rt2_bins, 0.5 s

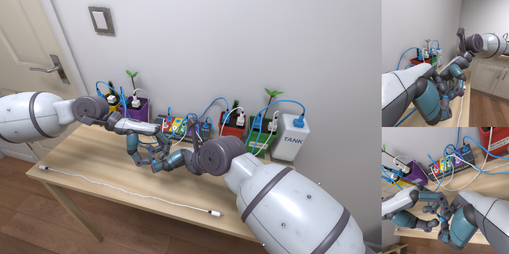R 663 -103 110, -35 83 -43, 77 -1 -64, 0, tips 29 44 133, 27 70 135, 9 56 79. L 678 -100 126, -40 -48 -78, -61 77 -16, 9, tips 24 -37 133, 26 -79 135, 9 -54 93. Base. Camera 357 -289 578, 74 18 -65, 25 -97 2

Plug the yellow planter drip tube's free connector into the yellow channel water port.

0 128 128 128 128 128 128 255 127 128 128 128 128 128 128 128 128 124 128 122 106 155 122 255 128 126 128 129 134 128 128 128 128 128 128 128
